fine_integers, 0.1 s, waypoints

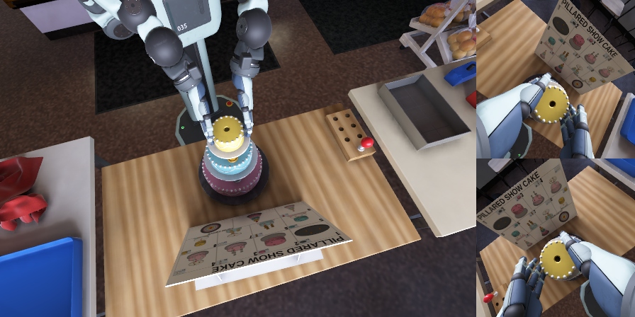R 553 -89 343, 43 75 -50, 22 -62 -75, 25, tips 47 87 62, 23 121 81, 3 129 86, -14 122 82. L 556 -112 351, -1 -90 -43, -48 -38 80, 25, tips 46 -87 62, 23 -120 81, 4 -129 86, -15 -121 83. Base. Camera 848 -212 799, -37 16 -91, 51 86 -5
55309,-8935,34323,-21538,-47,-6209,2534,4701,8690,6211,2270,12069,8109,299,12899,8595,-1390,12177,8227,55611,-11161,35065,19667,-5041,3032,2458,4650,-8723,6212,2255,-12012,8106,400,-12871,8631,-1497,-12098,8266,0,0,0

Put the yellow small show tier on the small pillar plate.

55207,-8934,33868,-21436,-88,-6162,2135,4636,8720,6229,2265,12056,8124,299,12299,9195,-1293,12065,8332,55465,-11495,34610,19603,-5035,3018,2344,4652,-8726,6203,2255,-12048,8073,387,-12881,8626,-1478,-11746,8638,-101,-78,0
